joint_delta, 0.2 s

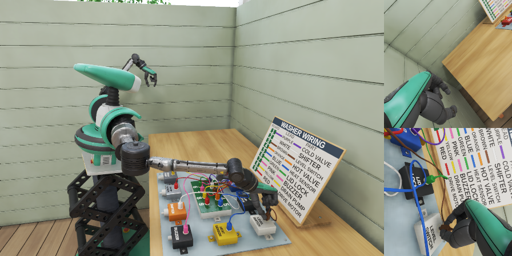R joints 102 103 -97 70 104 -44 -57, 397 -763 60, 7 -42 -90, 99 17 0, 2, tips 17 34 124, 16 57 125, 7 45 62, -11 43 56, -22 42 51. L joints 134 78 -75 91 109 -101 -8, 422 387 379, 0 -1 -100, -85 52 0, 16, tips 15 -25 124, 16 -68 125, 7 -43 74, -10 -40 65, -21 -39 60. Torso joints 205. Base. Camera -155 -1183 594, 48 82 -32, 86 -51 0

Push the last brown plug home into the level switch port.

R500497495494505503495498t505520493i503481492m500500501r500500500l500500500 L500498500500500500502499t500499500i500500500m500500500r500500500l500500500 B500500500
